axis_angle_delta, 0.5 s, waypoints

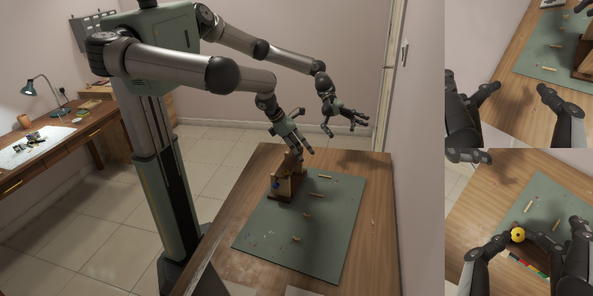R 504 149 145, 43 21 -88, 60 -80 10, 22, tips 0 -22 144, 23 87 140, 0 18 146, -23 88 140. L 631 303 146, 47 -68 -57, -89 -35 -30, 62, tips 0 40 145, 23 -102 129, 0 -39 146, -23 -96 134. Base. Camera 814 -811 762, -49 71 -51, 86 49 -15

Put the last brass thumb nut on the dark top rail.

right position: 0.0 -0.1 -0.3; rotation: 0.90 -0.12 -0.41 0.1; gripper: 0.6; thumb: 0.0 0.4 -0.1; index: 0.0 -0.2 0.1; middle: 0.0 -0.9 -0.3; ring: 0.0 -0.2 0.2
left position: 0.0 0.0 0.0; gripper: 6.3; thumb: 0.0 0.1 0.0; index: 0.0 0.0 0.0; ring: 0.0 -0.5 -0.5
base: 0.0 0.0 0.0
